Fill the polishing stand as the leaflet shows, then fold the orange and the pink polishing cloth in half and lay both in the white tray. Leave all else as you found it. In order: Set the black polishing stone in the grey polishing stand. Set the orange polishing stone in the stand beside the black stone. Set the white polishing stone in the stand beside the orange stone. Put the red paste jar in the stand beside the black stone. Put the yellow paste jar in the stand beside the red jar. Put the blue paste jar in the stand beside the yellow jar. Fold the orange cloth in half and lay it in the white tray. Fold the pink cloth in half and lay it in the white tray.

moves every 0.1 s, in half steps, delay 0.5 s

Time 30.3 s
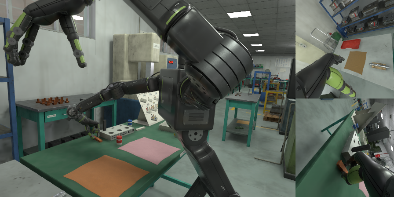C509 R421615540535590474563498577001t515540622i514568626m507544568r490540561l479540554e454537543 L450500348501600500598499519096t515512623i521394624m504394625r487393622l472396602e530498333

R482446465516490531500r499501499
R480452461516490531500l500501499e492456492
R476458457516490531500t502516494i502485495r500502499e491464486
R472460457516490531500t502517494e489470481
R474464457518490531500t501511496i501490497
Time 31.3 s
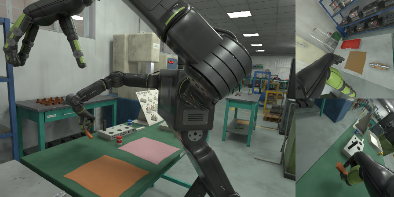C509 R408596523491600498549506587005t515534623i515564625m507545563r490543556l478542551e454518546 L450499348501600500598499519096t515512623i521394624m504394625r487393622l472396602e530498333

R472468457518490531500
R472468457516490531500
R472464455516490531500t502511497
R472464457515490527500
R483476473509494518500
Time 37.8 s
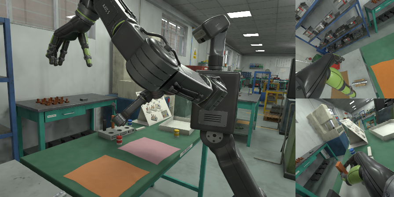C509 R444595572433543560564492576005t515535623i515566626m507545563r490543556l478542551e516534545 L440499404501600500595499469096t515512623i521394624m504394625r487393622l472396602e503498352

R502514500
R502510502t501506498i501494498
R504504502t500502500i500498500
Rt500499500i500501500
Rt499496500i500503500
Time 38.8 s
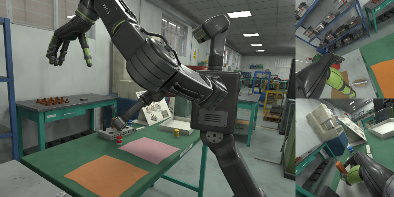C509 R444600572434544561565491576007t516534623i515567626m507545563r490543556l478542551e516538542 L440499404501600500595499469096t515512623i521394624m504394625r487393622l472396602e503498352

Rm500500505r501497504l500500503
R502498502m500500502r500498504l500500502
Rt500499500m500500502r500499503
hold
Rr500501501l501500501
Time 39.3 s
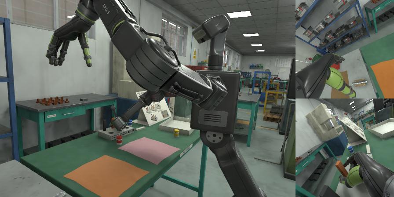C509 R444600572434544561565491576019t515524624i515572626m506544570r490542561l478540556e516538542 L440499404501600500595499469096t515512623i521394624m504394625r487393622l472396602e503498352

Rm500500501r500501501
R504494500
R512476491l500499501
R521456485
R525446481
R525450483
R515468489
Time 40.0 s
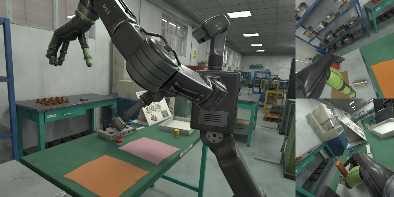C509 R444600572434544561565491576019t515523624i515572626m506543574r490540565l479540559e516539542 L440499404501600500595499469096t515512623i521394624m504394625r487393622l472396602e503498352

hold
R502498500
hold
R504498502500500498500t500496500i500503499
R510500505500496492500
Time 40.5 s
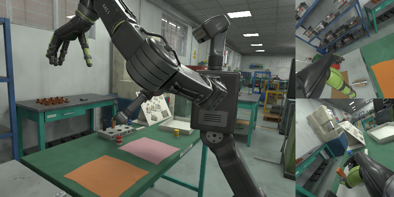C509 R449590568434544561564492576019t515523624i515572626m506543574r490540566l478539560e517529548 L440499404501600500595499469096t515512623i521394624m504394625r487393622l472396602e503498352

R515502511501490484500i500502500
R521504517501486476500
R525504521501482472500
R527504521500480468500
R525504519500482468500
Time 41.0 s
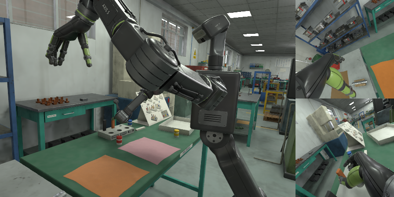C509 R449589568434544561565491576020t515522624i515572626m506543574r490540566l478539560e517528548 L440500404501600500595499469096t515512623i521394624m504394625r487393622l472396602e503498352

R527504521502482468500
R527504519502480468500
R525502519502480468500e524486533
R525502521500482468500e526494535
R525502521500482468500e526490531
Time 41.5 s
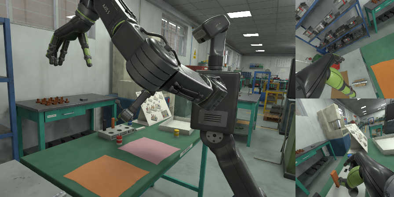C509 R454591571438558553550478584025t515519624i515574626m506543574r490540566l478539560e520523555 L440499404501600500595499469096t515512623i521394624m504394625r487393622l472396602e503498352

R525502521500480468500e528494533
R527506519502480468500e528496531
R523500519502482468500e527490527
R523506519500482468500e527500527
R525504519500480468500e534500530
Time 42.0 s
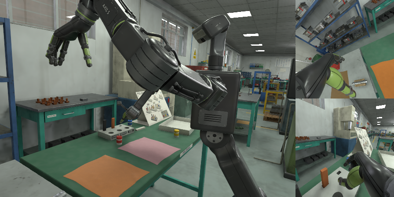C509 R461593576450575544526464590025t515519624i515574626m506543574r490540566l478539560e526518564 L440499404501600500595499469096t515512623i521394624m504394625r487393622l472396602e503498352

R523500519500480468500e529500527
R525508519502480468500
R523504519502480470500e519494515
R525510517500480468500e525504519
R523506517500482468500e521500515
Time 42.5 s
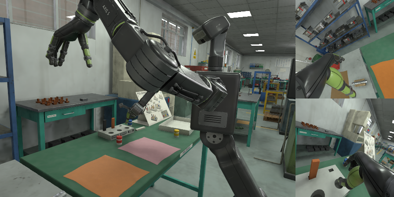C509 R468595581468587538497459591025t515519624i515574626m506543574r490540566l478539560e534516572 L440500404501600499595499469096t515512623i521394624m504394625r487393622l472396602e503499352

R525506517502482468500e519502513
R523506517502480468500e519506513
R523510517500480468500e517506511
R521510517500480468500e517512511
R521514517502480468500e514512509
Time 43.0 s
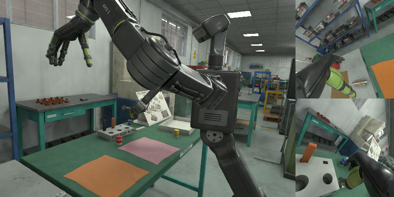C509 R475597586489593535469463587025t515519624i515574626m506543574r490540566l478539560e541515578 L440500404501600499595499469096t515512623i521394624m504394625r487393622l472396602e503498352

R523516517502480468500
R521516515500482468500e506506504
R519516513500482468500e506514506
R519520513502482468500
R517522511503484474500
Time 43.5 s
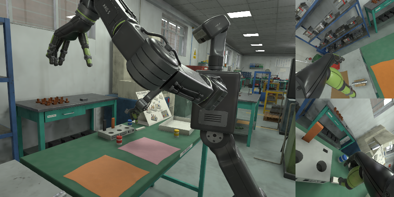C509 R481600590511592537444475579025t515519624i515574626m506543574r490540566l478539560e546517582 L440499404501600500595499469096t515512623i521394624m504394625r487393622l472396602e503498352

R512522509501488482500
R510516507500494492500
R508510506500498498500
hold
hold
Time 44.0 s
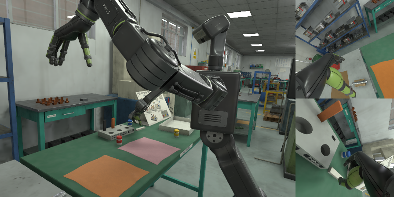C509 R487605595531585542426494567025t515519624i515574626m506543574r490540566l478539560e548519583 L440499404501600500595499469096t515512623i521394624m504394625r487393622l472396602e503498352

hold
hold
hold
hold
R500498500
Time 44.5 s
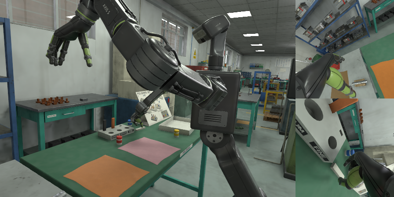C509 R489609596536582545422500563025t515519624i515574626m506543574r490540566l478539560e548520582 L440499404501600499595499469096t515512623i521394624m504394625r487393622l472396602e503498352

hold
R502500498
hold
R504502500
R506516500
R508532500
R506532500
R504524502
hold
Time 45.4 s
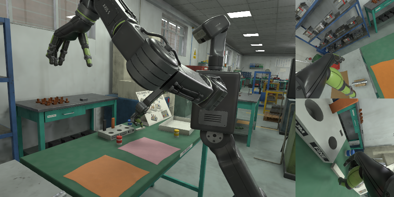C509 R489609596536582545422500563025t515519624i515574626m506543574r490540566l478539560e547521582 L440499404501600499595499469096t515512623i521394624m504394625r487393622l472396602e503498352

R504506500i500501500
Rt501512500i501488500
hold
Rt501512500i501487500
Rt501504500
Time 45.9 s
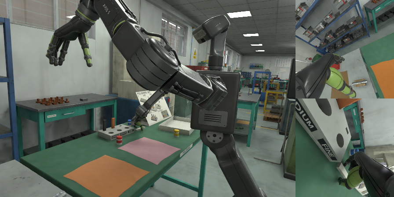C509 R490615596536582545422500563024t515519624i515573625m506543574r490540566l478539560e546524581 L440499404501600499595499469096t515512623i521394624m504394625r487393622l472396602e503498352

Rt501503500
Rt501505499i502486497
Rt502517495i504474492m500500497r500500498l501501498
Rt503525491i506468488r500500497
Rt502517494i504476491m500500497l501501497
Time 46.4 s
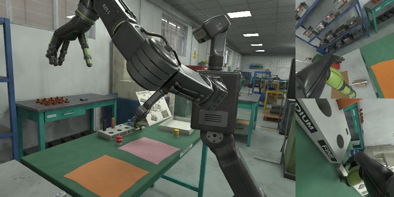C509 R489615596535582545422499563013t514529624i514570627m506543574r490540566l478539560e546524581 L440500404501600500595499469096t515512623i521394624m504394625r487393622l472396602e503498352

Rt501507498i503485496m500500497r500500497
Rt501504499i502487497m500500497r500500497l500500498
Ri502488497m500500497l500500498
Rt500503499i502489497m500500497r500500497l500500498
R508500498496504502500t500501500i501492498m500500497l500501498
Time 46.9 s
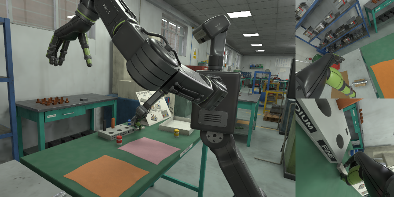C509 R489615596535582546422499563004t515534624i515564626m506543572r490540564l479540558e546524581 L440499404501600500595499469096t515512623i521394624m504394625r487393622l472396602e503498352

R506488498496510508500i501493498m500500499r500501499
R502474500497516518500t500501500i501494499m500500501r500501501l500500501
R496464500495520526500i501496499m500500503r500501502
R494462498496522530500t500502499m500500503r500500503l501499502
R492464498496522530500i500497499m500500503l501499502
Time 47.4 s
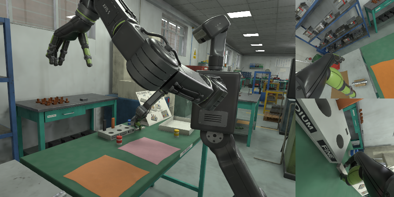C509 R489615596535582545422498563006t515533624i515564626m506544567r490540560l479540554e546524581 L440499404501600500595499469096t515512623i521394624m504394625r487393622l472396602e503498352

R490466499496522530500t501502499r500499502
R490468499496522530500t501505499i500496499l500500501
R490468497498522530500t501506499r499500500
R490470497498524530500t501509498i501494498m500500498r500501498l500501499
R488472495496524530500t501510498i501493498m500500497r500500497l500500498
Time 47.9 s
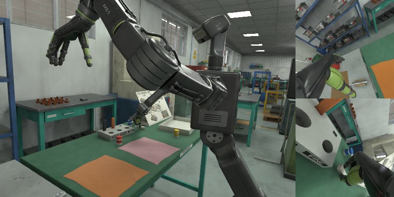C509 R488609596526589538433488574008t515530625i516561626m507544569r490541561l478540555e550522583 L440499404501600499595499469096t515512623i521394624m504394625r487393622l472396602e503498352

R486472495496522530500i501492498m500500497r500500497l501501498
R486472495496522530500m500500497r500500497l500501498
R486472495496522530500t500507498i501492498m500500497l500501498
R484474495498522530500t500505498i501494498m500501498r500501498
R484476495498524530500t500504499i501495499m499500500r500501500
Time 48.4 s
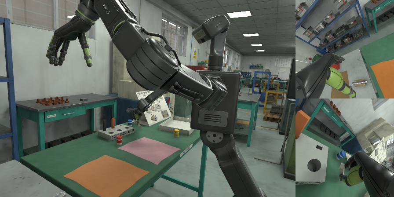C509 R484601595506595531456475586007t515530624i515561626m507544570r490541562l479540557e553521585 L440499404501600499595499469096t515512623i521394624m504394625r487393622l472396602e503498352

R482476493496524530500t501503499i501496499m500500502r500500502l501499501
R482478493496522530500t501506499i501495499
R480478493496522530500t501505499m500500502
R480480493498522530500t500506499l500500501
R478480491498522530500t500505499
